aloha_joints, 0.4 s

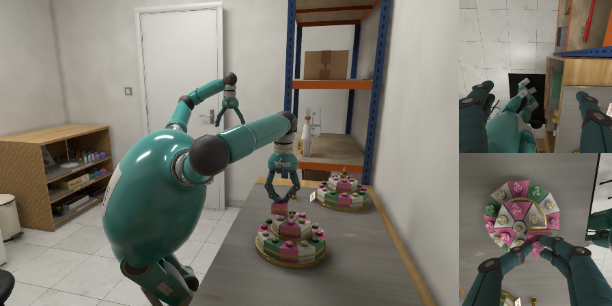R joints 100 128 -56 129 121 -94 -115, 305 -400 175, 1 1 -100, -82 57 0, 11, tips 0 -14 145, 12 14 146, -12 14 147. L joints 148 94 -84 106 -57 113 12, 394 316 294, 0 1 -100, 80 -60 0, 126, tips 0 75 145, 12 -74 147, -12 -74 147. Torso joints 396. Base. Camera -143 -1162 541, 33 91 -25, 94 -34 -1
[2.581, 1.643, -1.469, 1.850, -1.002, 1.980, 0.211, 1.00, 0.000, 0.075, 0.145, 0.012, -0.074, 0.147, -0.012, -0.074, 0.147, 1.742, 2.240, -0.974, 2.252, 2.119, -1.644, -2.004, 0.09, 0.000, -0.014, 0.145, 0.012, 0.014, 0.146, -0.012, 0.014, 0.147, 0.396, 0.000, 0.000, 0.000]

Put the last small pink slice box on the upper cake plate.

[2.581, 1.643, -1.469, 1.850, -1.002, 1.980, 0.211, 1.00, 0.000, 0.075, 0.145, 0.012, -0.074, 0.147, -0.012, -0.074, 0.147, 1.729, 2.240, -0.994, 2.267, 2.101, -1.616, -2.005, 0.00, 0.000, -0.007, 0.143, 0.012, 0.008, 0.144, -0.012, 0.007, 0.144, 0.396, 0.000, 0.000, 0.000]
